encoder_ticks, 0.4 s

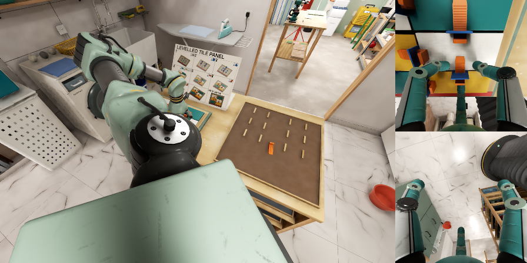R joints -9 101 12 114 -112 106 82, 345 -476 267, 0 0 -100, 0 100 0, 142, tips 0 -82 147, 71 41 147, -71 41 147. L joints 75 112 -112 102 -108 62 -45, 142 635 51, 0 -1 -100, 96 -29 0, 51, tips 0 34 146, 29 -17 146, -29 -17 147. Torso joints 491. Base. Head 71 50. Camera 48 74 643, 21 61 -77, 95 -33 0
1948,3201,2181,3350,769,3259,2987,142,0,-82,147,71,41,147,-71,41,147,2897,3328,771,3212,816,2755,1541,51,0,34,146,29,-17,146,-29,-17,147,491,0,0,2048,2855,2615

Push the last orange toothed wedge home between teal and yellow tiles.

1949,3201,2180,3351,769,3259,2987,142,0,-82,147,71,41,147,-71,41,147,2898,3318,772,3196,823,2755,1534,51,0,33,146,29,-17,146,-29,-17,147,492,0,0,2048,2855,2615
